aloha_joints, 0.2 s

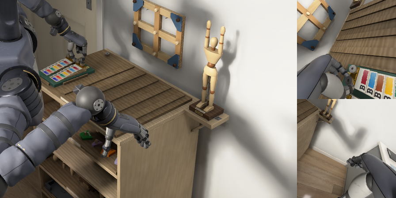R joints 107 108 -82 137 -83 74 -169, 340 -359 257, 0 0 -100, 94 34 0, 96, tips 15 -12 123, 21 106 124, 4 106 125, -13 107 122, -28 104 102. L joints 33 119 -78 111 -23 18 108, 309 545 76, 0 1 -100, -97 24 0, 7, tips 16 -31 124, 15 -61 125, 7 -44 66, -10 -41 58, -21 -40 53. Torso joints 642. Base. Camera 126 -1453 1109, 21 82 -53, 97 -23 4
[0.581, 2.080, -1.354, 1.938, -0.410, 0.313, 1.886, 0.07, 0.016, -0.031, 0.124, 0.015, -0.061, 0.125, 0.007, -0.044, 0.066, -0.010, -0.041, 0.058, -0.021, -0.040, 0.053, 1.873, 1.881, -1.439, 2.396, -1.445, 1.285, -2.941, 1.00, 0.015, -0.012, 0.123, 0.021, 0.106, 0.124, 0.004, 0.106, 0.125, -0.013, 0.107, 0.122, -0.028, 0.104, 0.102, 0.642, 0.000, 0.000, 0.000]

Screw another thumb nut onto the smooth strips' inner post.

[0.612, 2.065, -1.360, 1.906, -0.423, 0.390, 1.834, 0.00, 0.017, -0.050, 0.117, 0.018, -0.043, 0.118, 0.007, -0.044, 0.063, -0.011, -0.042, 0.056, -0.021, -0.041, 0.051, 1.873, 1.883, -1.439, 2.397, -1.445, 1.285, -2.943, 1.00, 0.015, -0.012, 0.123, 0.021, 0.106, 0.124, 0.004, 0.106, 0.125, -0.013, 0.107, 0.122, -0.028, 0.104, 0.102, 0.642, 0.000, 0.000, 0.000]
